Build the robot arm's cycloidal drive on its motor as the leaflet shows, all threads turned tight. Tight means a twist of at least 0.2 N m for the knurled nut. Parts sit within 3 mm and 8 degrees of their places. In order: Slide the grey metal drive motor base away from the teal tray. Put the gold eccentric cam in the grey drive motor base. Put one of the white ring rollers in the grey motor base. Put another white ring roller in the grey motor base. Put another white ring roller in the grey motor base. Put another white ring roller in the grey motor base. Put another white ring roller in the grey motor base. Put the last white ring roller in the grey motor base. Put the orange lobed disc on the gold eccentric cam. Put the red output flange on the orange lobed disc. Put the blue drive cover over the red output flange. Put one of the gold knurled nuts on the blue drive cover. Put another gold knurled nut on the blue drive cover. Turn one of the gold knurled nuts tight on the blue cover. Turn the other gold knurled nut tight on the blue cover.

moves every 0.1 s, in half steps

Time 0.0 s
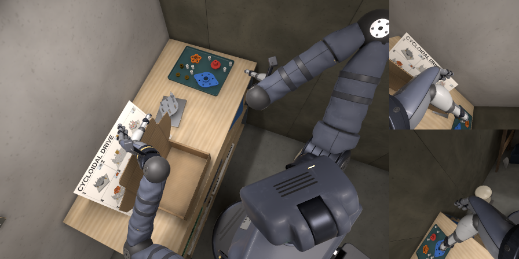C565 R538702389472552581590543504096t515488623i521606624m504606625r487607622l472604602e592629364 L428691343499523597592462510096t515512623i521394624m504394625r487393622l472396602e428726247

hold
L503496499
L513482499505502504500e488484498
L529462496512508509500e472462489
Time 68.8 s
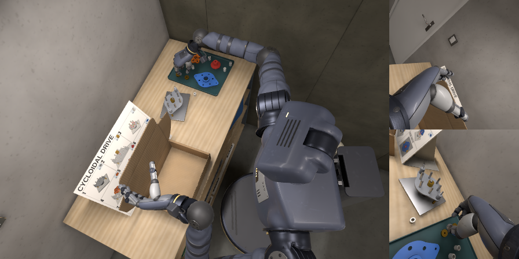C565 R456774450495600499404495474011t515529625i515565625m507544574r490540566l479539560e552727425 L435688296449505586582473550096t515512623i521394624m504394625r487393622l472396602e477747227

R513508482
R524516461
R535526444500502500500
R541534434498504501500
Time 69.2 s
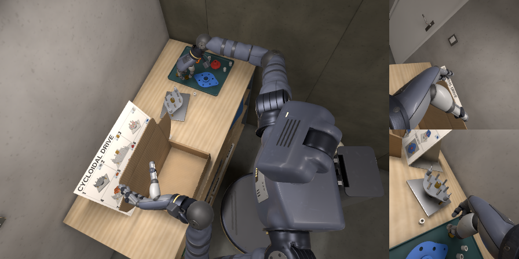C565 R460777443495600499404495474011t515529625i515565625m507544574r490540566l479539560e558731422 L435688296449505586582473550096t515512623i521394624m504394625r487393622l472396602e477747227

R540540437
R533538448
R519532469
R507528484
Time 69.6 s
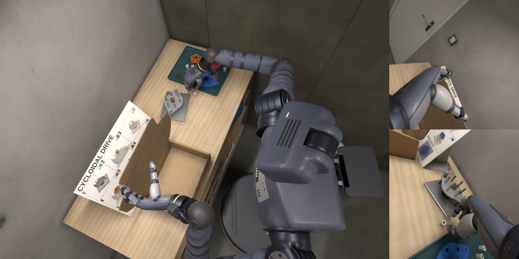C565 R467785432495600499403495475011t515529625i515565625m507544575r490540566l479539560e567737416 L436688296449505586582473550096t515512623i521394624m504394625r487393622l472396602e477747227

R503516494
R502506499
hold
hold
hold
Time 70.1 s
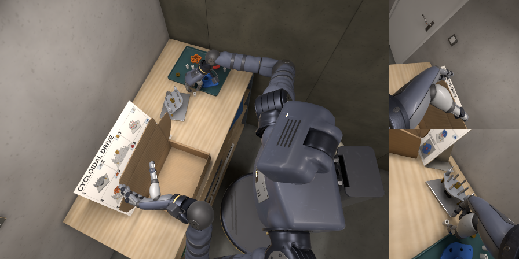C565 R468787431495600499403495475011t515529625i515565625m507544575r490540566l479539560e568738416 L435688296449505586582473550096t515512623i521394624m504394625r487393622l472396602e477747227

hold
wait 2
R501518497500502500500
R500534496
R499538498
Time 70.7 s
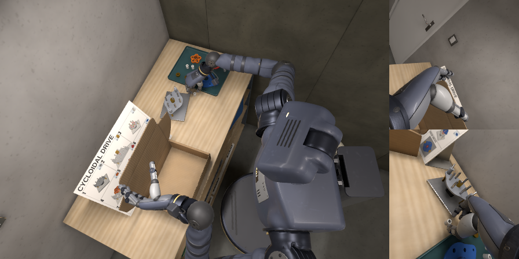C565 R468791430495600499403495476011t515529625i515565625m507544575r490540566l479539560e568739415 L436688296449505586582473550096t515512623i521394624m504394625r487393622l472396602e477747227

R500530500
R502516499
hold
R500500500
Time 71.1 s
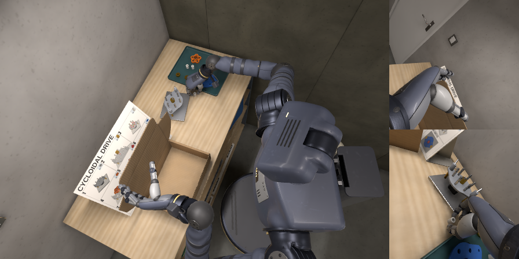C565 R468795430495600499403495476011t515529625i515565625m507544575r490540566l479539560e567740414 L436688296449505586582473550096t515512623i521394624m504394625r487393622l472396602e477747227

hold
Rt500505500i500497500
Rt500506500i501496500
hold
Rt500505500i501496500
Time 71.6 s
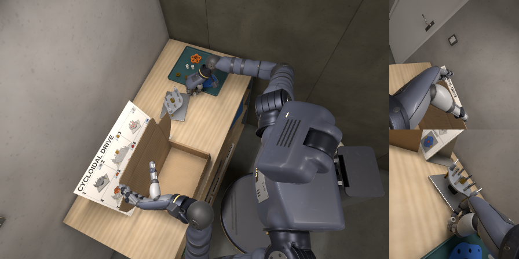C565 R468795430495600499403495476005t515533625i516562625m507544574r490540566l479539560e567740414 L435688296449505586582473550096t515512623i521394624m504394625r487393622l472396602e477747227

Rt500501500i500499500
Rt500505498i500495498m500500499l500500499
Rt501511496i501490496m500500497r500500497l500500498
Rt501514495i502487495l500500497
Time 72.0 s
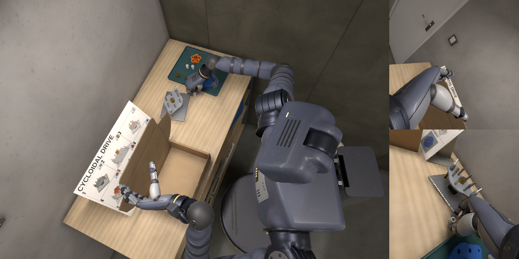C565 R468795430495600499403495476003t515535624i516560625m507544573r490540565l479539559e567740414 L435688296449505586582473550096t515512623i521394624m504394625r487393622l472396602e477747227

Ri502488496m500500497r500500497
Rm500500497r500500497l501501497
Rm500500497r500500497
Rm500500497l501501498
Rm500500497r500500497l500500498
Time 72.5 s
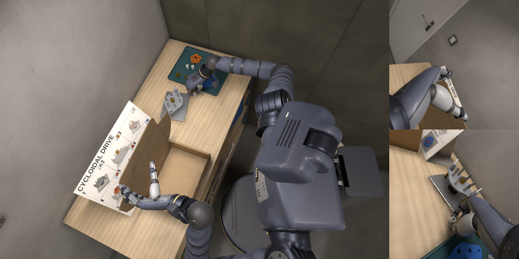C565 R468795430495600499403495476002t515536624i516560625m507544569r490540561l479540555e567740414 L435688296449505586582473550096t515512623i521394624m504394625r487393622l472396602e477747227

R500502500
R500496500m500500497r500501497l500500498
R496468497
R492438493m500500497l500501498
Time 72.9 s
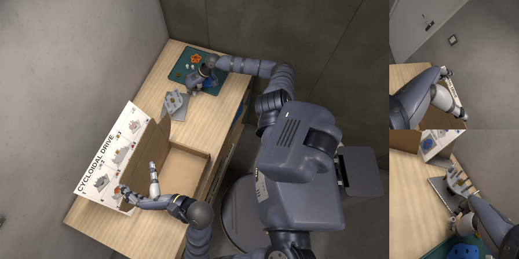C565 R467791430495600499403495476002t515536624i516560625m507544565r490541557l479540552e567740415 L435688296449505586582473550096t515512623i521394624m504394625r487393622l472396602e477747227

R480416484e493466524
R465406474m500501498r499501499e479460532
R448408465500498500500
R437420457
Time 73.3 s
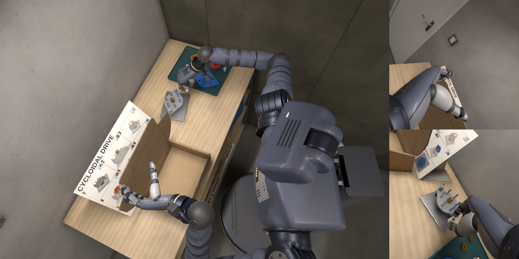C565 R458771424495600499403495475002t515536624i516560625m507545563r490542557l478541551e563732421 L436688296449505586582473550096t515512623i521394624m504394625r487393622l472396602e477747227

R424446446r500501499l500501500
R414472440498498501500
R418490443
R427498451500498500500
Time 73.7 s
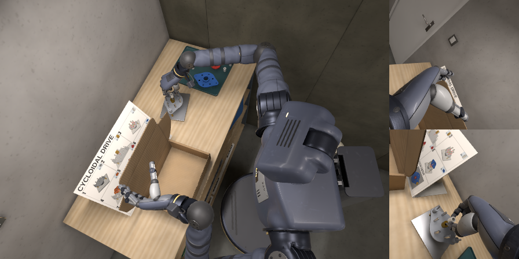C565 R441766412496600499403495474002t515536624i516560625m507545563r490542556l478542551e547723428 L435688296449505586582473550096t515512623i521394624m504394625r487393622l472396602e477747227

R449512466
R471524481
R490526490
R498510497499500503500
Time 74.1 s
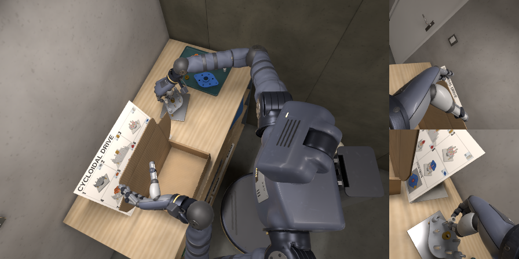C565 R436770408496600499404495474002t515536624i516560625m507545563r490542556l478542551e539725427 L435688296449505586582473550096t515512623i521394624m504394625r487393622l472396602e477747227

R500502500
hold
hold
hold
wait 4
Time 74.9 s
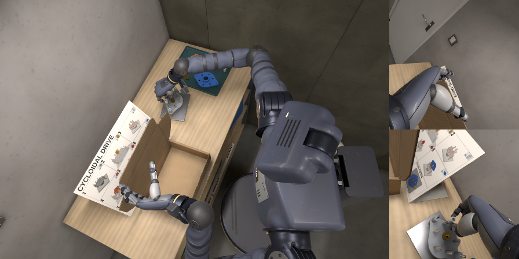C565 R436770408495600498404495474002t515536624i516560625m507545563r490542556l478542551e540725427 L435688296449505586582473550096t515512623i521394624m504394625r487393622l472396602e477747227

R502504499501500497500
R502506499
R500508500
R500510500
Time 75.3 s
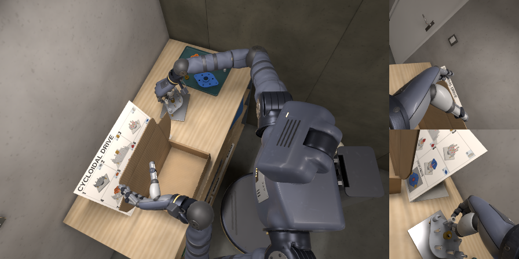C565 R436771408496600499404496474002t515536624i516560625m507545563r490542556l478542551e539726426 L435688296449505586582473550096t515512623i521394624m504394625r487393622l472396602e477747227

R502512499
R502512499
R500512500
R500512500
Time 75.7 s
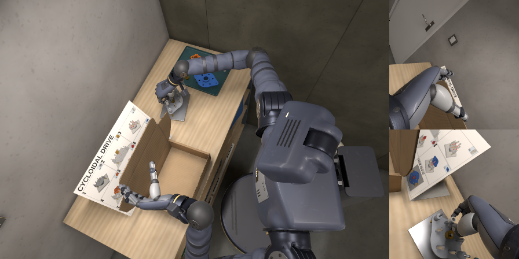C565 R436774408496600499404496474002t515536624i516560625m507545563r490542556l478542551e540727426 L435688296449505586582473550096t515512623i521394624m504394625r487393622l472396602e477747227

R499510498
R499510498
R500510500
R500512500
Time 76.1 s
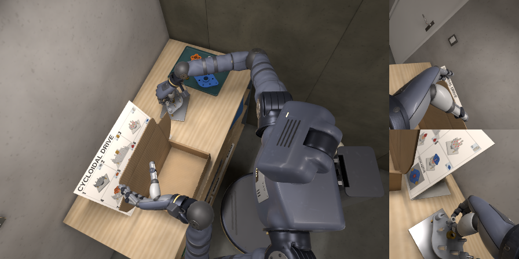C565 R436776408496600499404496474002t515536624i516560625m507545563r490542556l478542551e540728425 L435688296449505586582473550096t515512623i521394624m504394625r487393622l472396602e477747227

R500512500
R500510500
R500510500
R499512498
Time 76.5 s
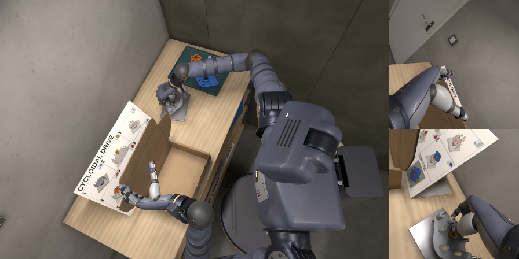C565 R436779408496600499404496474002t515536624i516560625m507545563r490542556l478542551e540729425 L435688296449505586582473550096t515512623i521394624m504394625r487393622l472396602e477747227

R499512498
R499510498
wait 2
Rt501511497i502490497
Rt501505499i501496499
Rt500499500i500501500
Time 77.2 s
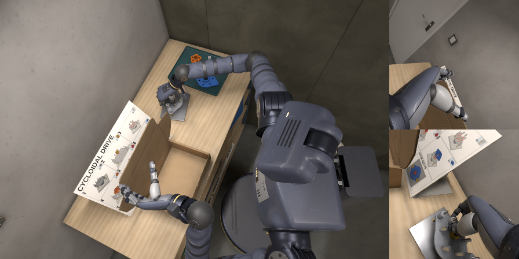C565 R436780408496600499404496474005t515534624i516561625m507545563r490542556l478542551e539730424 L436688296449505586582473550096t515512623i521394624m504394625r487393622l472396602e477747227

Rt500498500i499502500
Rt500498500i499502500
hold
R500498500
R500476500i500499500
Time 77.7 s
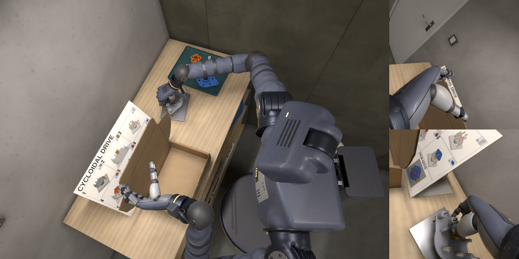C565 R436780408496600499404496474007t515532624i515562625m507545563r490542556l478542551e539730424 L435688296449505586582473550096t515512623i521394624m504394625r487393622l472396602e477747227

R501450502
R511436519502498499500
R522436545500496500500t500497500i500501500m500500502r500499502l500499501
R532458569500494500500i500502500m500498506r500497503l501498505
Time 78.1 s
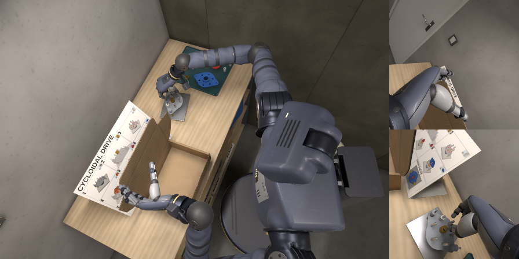C565 R438769413496600499404496473007t515532624i515562625m507545563r490542556l478542551e542722428 L435688296449505586582473550096t515512623i521394624m504394625r487393622l472396602e477747227

R539488586500494500500i500503500m500499504r500498506l500499503e532484505
R542504596500494500500m499499507r500499504l501499506
R542508596500492500500t500499500m499500505r500500503l500499504
R542512593500492500500m499500505r500500502
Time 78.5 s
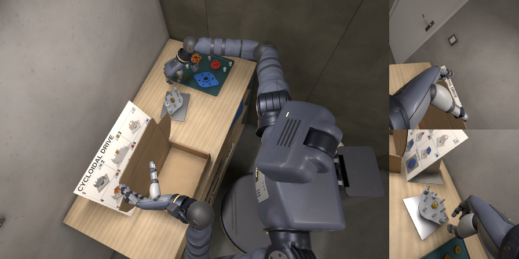C565 R448768435495600499406495467010t515529624i516565625m506544571r490540562l478539558e548721428 L435688296449505586582473550096t515512623i521394624m504394625r487393622l472396602e477747227

R541518591499492498500m500500502r500500502
R541526591500492500500m500500502r500500502l501500501
R539534591500494500500r500500502l501500501
R539538588502494499500r500500502
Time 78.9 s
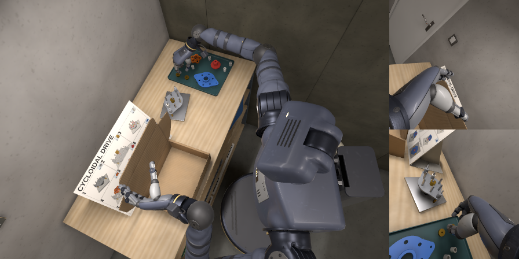C565 R457774454495600498408494462011t515529624i516565625m506543574r490540565l479539559e548724427 L436688296449505586582473550096t515512623i521394624m504394625r487393622l472396602e477747227

R539538586502492499500m500500501
R537540583502494499500
R532538574500494500500
R523536549
